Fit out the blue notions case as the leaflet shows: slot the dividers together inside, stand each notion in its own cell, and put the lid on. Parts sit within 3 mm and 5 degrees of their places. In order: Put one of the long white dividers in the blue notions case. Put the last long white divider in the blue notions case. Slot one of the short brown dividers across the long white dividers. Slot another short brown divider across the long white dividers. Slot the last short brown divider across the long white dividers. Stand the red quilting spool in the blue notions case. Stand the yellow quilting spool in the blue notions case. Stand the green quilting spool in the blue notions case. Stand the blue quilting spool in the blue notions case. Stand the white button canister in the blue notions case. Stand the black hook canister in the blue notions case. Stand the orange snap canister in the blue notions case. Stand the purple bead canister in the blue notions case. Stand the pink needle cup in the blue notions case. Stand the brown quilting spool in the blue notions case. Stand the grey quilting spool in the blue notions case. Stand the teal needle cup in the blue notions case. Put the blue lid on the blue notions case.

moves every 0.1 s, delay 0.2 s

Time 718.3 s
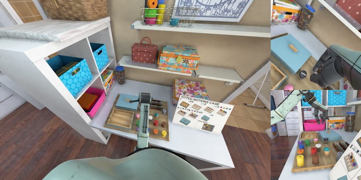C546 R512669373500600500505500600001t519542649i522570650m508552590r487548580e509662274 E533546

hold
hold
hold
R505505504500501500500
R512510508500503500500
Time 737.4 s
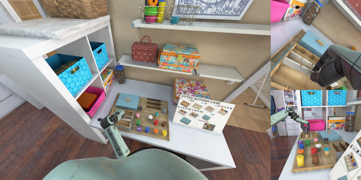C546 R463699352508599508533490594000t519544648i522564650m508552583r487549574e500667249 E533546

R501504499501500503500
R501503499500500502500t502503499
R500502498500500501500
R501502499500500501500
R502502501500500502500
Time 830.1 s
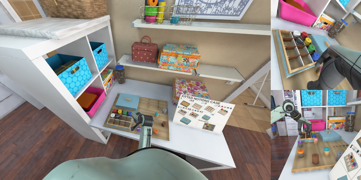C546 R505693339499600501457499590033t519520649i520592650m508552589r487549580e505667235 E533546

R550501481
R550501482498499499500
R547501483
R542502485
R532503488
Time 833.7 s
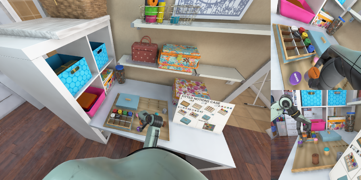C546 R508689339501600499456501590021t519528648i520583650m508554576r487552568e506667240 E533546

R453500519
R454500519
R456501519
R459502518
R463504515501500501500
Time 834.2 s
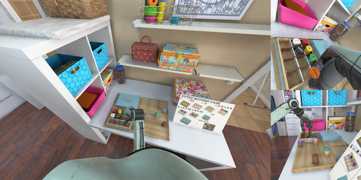C546 R483689350501600499456501590021t519528648i520583650m508554576r487552568e506667248 E533546

R474507511
R486509506
R495506503
hold
hold
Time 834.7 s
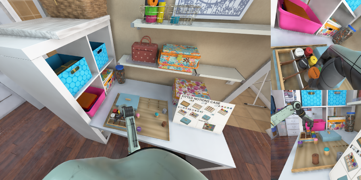C546 R470692355501600500457501590021t519528648i520583650m508554576r487552568e504667252 E533546

R500500500
R500501500
R500506499
R501512498500500501500
R501516499
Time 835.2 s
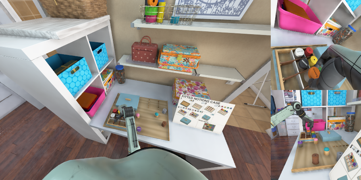C546 R470693355500600500457500590021t519528648i520583650m508554576r487552568e504667251 E533546

R500517499t501508499i501492499
R500514500t500503500i500497500
R500510500t500499500i500500499
R500505500i500500499
R500502500t500499500i500501500
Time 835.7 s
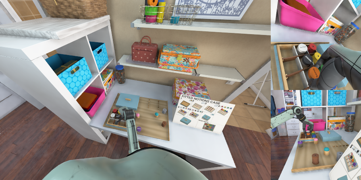C546 R471701355500600500457500590023t519527649i520583650m508554576r487552568e505667249 E533546

Rt500499500i500501500
R500501500t500497500i500503500
Rt500493500i500507500m500499504r500499503
Rt500491500i500507500m500500507r500499506
Rt500491500m500500507r500499506
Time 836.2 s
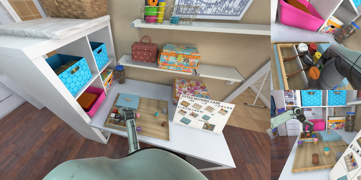C546 R470701355500600500457500590027t519524649i520587650m508553577r487552569e505667249 E533546

Rt500497500i499505500m500500507r500499506
Rm500499506r500498505
Rm500499505r500498504
R500498500t500501500r500499503
R501491499
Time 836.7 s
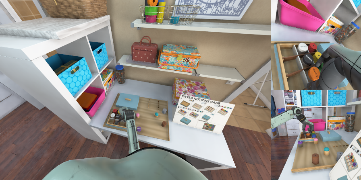C546 R471701355500600500457500590036t519518649i519592650m508552588r487549578e505667249 E533546

R506484496501498500500t500502500
R517482488500494500500i500499500
R528486480500491500500
R536491474500490500500
R540496471499488499500
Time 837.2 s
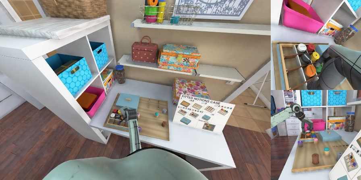C546 R478694350500600501450499586034t519519649i519593650m508552589r487549580e506667245 E533546

R542499471499487499500
R541501471499488500500
R539502472499488499500
R535502475499489499500
R526503481499492499500
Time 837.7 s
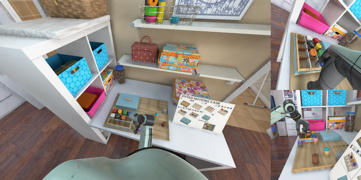C546 R500693334499600502431498573034t519520649i519592650m508552589r487549580e505667237 E533546

R516503489499495499500
R507502495
hold
hold
R501507501498500500500
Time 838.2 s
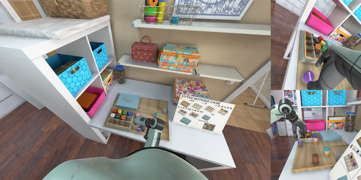C546 R508694328500600501425499567034t519520649i519592650m508552589r487549580e505667236 E533546

R501515501t500501500i500499500
R500519501499500499500t500505500i500495500
R500519500
R500514500t500504500i500495500
R500508499t500504500i501496500
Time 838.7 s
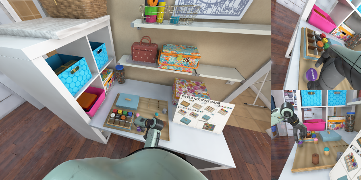C546 R508702328501600499425501566028t519523649i519589650m508552589r487549580e504667235 E533546

Rt500504500i501496500
R500501500t500504500i500496500
Rt500504500i500496500
Rt500501500i500499500
Rt500505499i500496499m500500498r500500498
Rt500509498i501492498m500499496r500500496
R500499500t500510498i501491498
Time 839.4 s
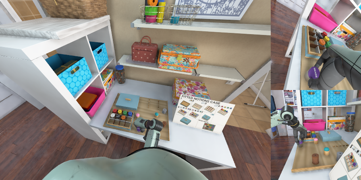C546 R508704328501600499425501566022t520527649i520584650m508552589r487549579e504667235 E533546

R500491500t501510498i502490498m500500496r500500496
R498481502i501490498m500500496r500500497
R491474509500501500500m500500496r500500497
R482472518500503501500m500500496r500501497
R472480528500505501500
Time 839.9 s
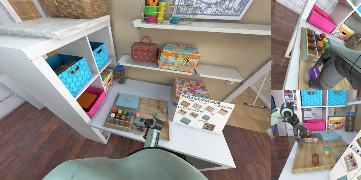C546 R506697330501600499426501567020t519529648i520583650m509552582r487549573e505667237 E533546

R465490535500505500500m500500497r500501497
R463497536501505500500
R466500533501505501500m500501498r500501497
R474502525501504501500
R483503517502503501500
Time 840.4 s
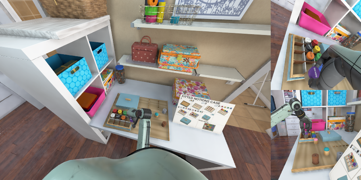C546 R488691347501600499432501574020t520529648i520583650m509552578r487550569e507667250 E533546

R492502508m500501498r499501499
hold
hold
hold
R501506499
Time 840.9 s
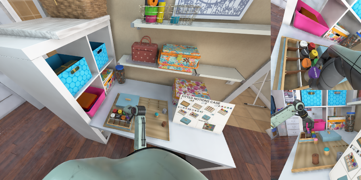C546 R484692352500600500434500575021t519529648i520583650m509554575r486552567e506667253 E533546

R501512499
R501516499
R501518499t500507499i501493499
R500515500t500502500i500498500
R500510500t500499500i500501500
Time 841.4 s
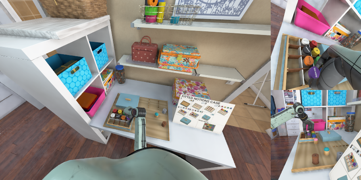C546 R484699352500600500434500575021t519529649i520584650m509554575r486552567e507667250 E533546

R500505500
Rt500499500
Ri500501500
Rt500497500i500503500
Rt500492500i500507500m500499504r500499504
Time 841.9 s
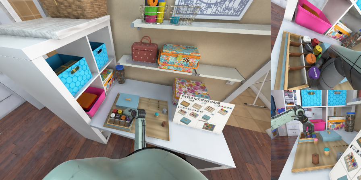C546 R484701352500600500434500575023t519527649i520585650m509554575r486552567e506667250 E533546

Rt500490500i500508500m500499507r500499506
Rt500491500i500507500m500500507r501499506
Ri500502500m499500507r501499506
Ri500498500m499500507r500499506
R501493500500501500500t500502500r500498505
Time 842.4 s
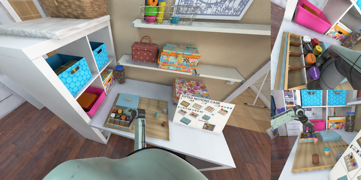C546 R484702352500600500434500575038t519517649i520594650m508553584r487550574e506667249 E533546

R503485502500502500500t500504500i500497500m500500503r500499503
R512483507500506500500i500499500
R521486511499511500500
R528491515499515500500
R530496517500516500500
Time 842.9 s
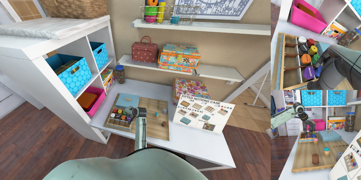C546 R489695354500600500442500582033t519520649i520592650m508552589r487548580e507667252 E533546

R529499516500515500500
R527501514500514499500
R520502511500511499500
R512503507500507499500
R506502503
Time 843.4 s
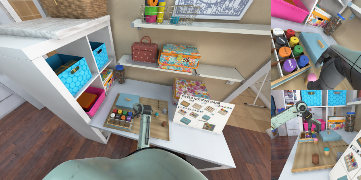C546 R503695362499600499465500593033t519520649i520592650m508552589r487548580e508666256 E533546

R502501501501501500500
R500500500
hold
R500501499
R499507500500500499500
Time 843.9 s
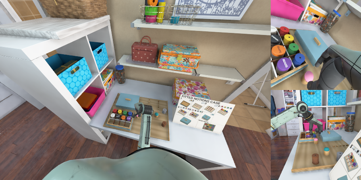C546 R505695363499600500469500595033t519520649i520592650m508552589r487548580e508666256 E533546

R499514500i500499500
R500517500t500504500i500495500
R500518500
R500514500t501504500i500496500
R500509499t500504500i500496500
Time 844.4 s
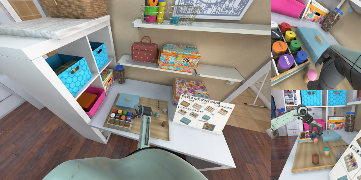C546 R505702363500600500469500595028t519523649i520588650m508552589r487548580e508666254 E533546

Ri500496500
R500501500t500504500i500496500
Rt500504500i500495500
Rt500504500i500495500
Rt500501500i500499500
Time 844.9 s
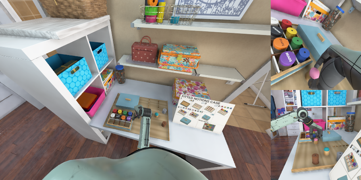C546 R505705363500600500469500595020t520528649i520583650m508552589r487548580e508667253 E533546

Rt500504499i500496499m500500499r500500499
R500499500t501508498i501492498m500500496r500500496
R500491500t500510498i501490498
R499482500t500510498i501490498m500500496r500500496
R496471499m500500496r500500497
R491464498500499500500t501510498m500500496r500500497
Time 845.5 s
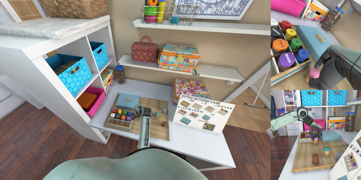C546 R505701363500600500469500595018t519530648i520581650m508552585r487549575e508666254 E533546

R479466495500498500500m500500496r500501497
R467473492499497500500
R457483489499496500500m500500496r500501497
R452491488500495500500
R450496487500495501500m500501497r500501497
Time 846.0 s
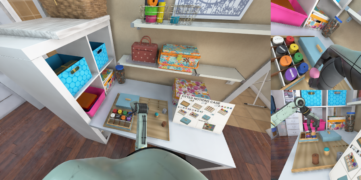C546 R491685360501600500465500594018t519530648i520581650m508553579r487550571e506666256 E533546

R449499487499495501500
R448500487499494501500
R448500487500494501500r500501499
R450501488500495501500
R452503488500495501500
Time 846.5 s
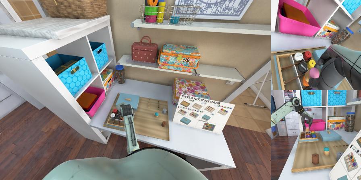C546 R462684352501600500456501590019t519530648i520581650m508554576r487551568e502666254 E533546

R456508489500496501500
R463514490500497501500
R478517494500497501500
R492517498
R499511500
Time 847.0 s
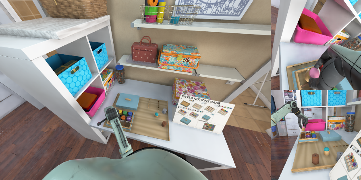C546 R441690347501600500449501586019t519530648i520581650m508554576r487551567e499666255 E533546

R501504500
hold
hold
R501505500
R502511500
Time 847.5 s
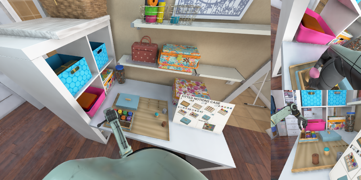C546 R441693347500600500449500586019t519530648i520581650m508554576r487551567e499666253 E533546

R502515500
R501516500
R500513499
R500508499t501507499i501493499
Rt500502500i500497500
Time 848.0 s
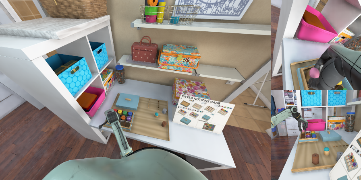C546 R441700347500600500449500586019t519530648i520581650m508554576r487551567e501667251 E533546

R500500500t500499500i500501500
hold
R500499500t500499500
Ri500501500
Rt500497500i500503500
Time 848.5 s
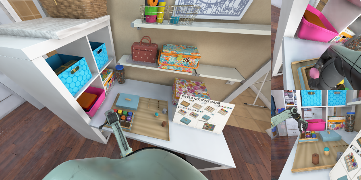C546 R441701347500600500449500586021t519528649i520583650m508554576r487551567e501667251 E533546

Rt500494500i499507500m500499504r500499504
Rt500494500i499507500m500499508r500499506
Ri500505500m500498509r500499506
Rt500498500m500500507r500499506
R500499500m500501505r500499506
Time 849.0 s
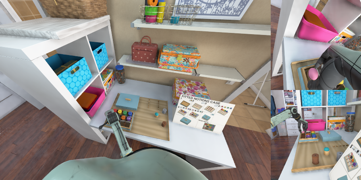C546 R441701347500600500449500586031t519522649i519591650m508552584r487550573e501667251 E533546

R501492500r500499505
R505485500m500500502r500499503
R518483499
R532486498500501500500m500500501
R542490498
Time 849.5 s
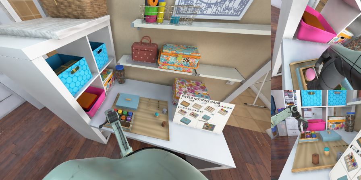C546 R445696347500600500449500586032t519521649i520592650m508552589r487548580e501667251 E533546

R547495498500501500500
R550499498
R552500498499501500500
R552500498
R552501497500502499500
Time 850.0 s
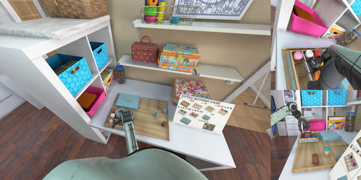C546 R471693346499600500451499587032t519521649i520592650m508553589r487548580e506667243 E533546

R553500498
R553501498
R552501498499501499500
R552501498
R553500498499501499500
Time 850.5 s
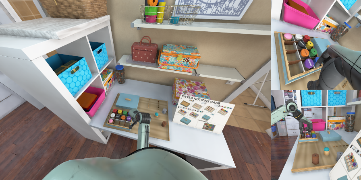C546 R497693344499600501452499588032t519521649i520592650m508553589r487548580e506667240 E533546

R553500498500502499500
R553500498
R553501498499501498500
R553500499
R553500499499501499500
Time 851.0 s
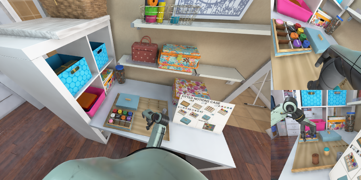C546 R529693343499600501454499589032t519521649i520592650m508553589r487548580e510667247 E533546

R552500498
R551500498499501499500
R548501498499502499500
R543501498
R532502499
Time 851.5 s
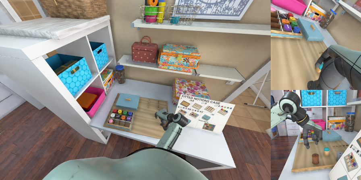C546 R558693342499600500456499590032t519521649i520592650m508553589r487548580e521665257 E533546

R521502500
R509501500
R502500500
hold
hold
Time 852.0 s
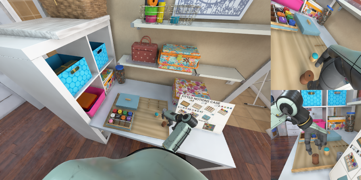C546 R568694341499600500456500590032t519521649i520592650m508553589r487548580e527663260 E533546

R499508500
R499516500t500502500i500498500
R499519500t500505500i500494500
R499518500
R500514500t500504500i500494500
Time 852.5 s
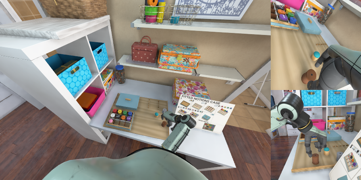C546 R567699341500600500456500590029t519523649i520589650m508553589r487548580e526664259 E533546

R500508500t500504500i500494500
R500504500t500504500i500494500
Rt500504500i501494500
Rt500502499i500496499
Rt501506499i501493498m500500498r500500498
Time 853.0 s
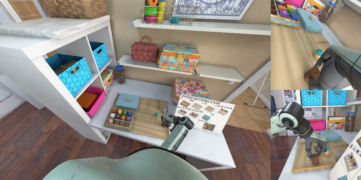C546 R567704341500600500457500590021t519527649i520582651m508553589r487548580e525664258 E533546

Rt501510498i501490497m500500496r500500496
hold
R500498500t501511498i501490498m500500496r500500496
R500492500m500500496r500500497
R499483500m500500496r500500497
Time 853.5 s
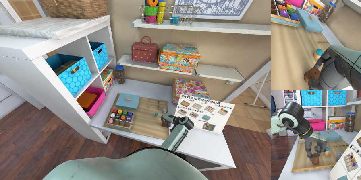C546 R567703341500600500457500590020t519527649i520581650m508553585r487548575e525664258 E533546

R495473500m500500496r500501497
R489467500
R476471501m500500496r500501497
R464478502500500500500
R455487502m500501497r500501497
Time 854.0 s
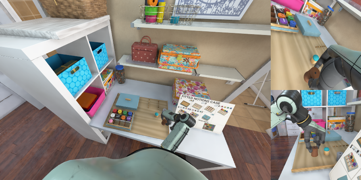C546 R561690341500600500457500590020t519528649i520581650m508553579r487550571e524664259 E533546

R451493502
R449498501
R449500501r500501499
R449500501
R448500502
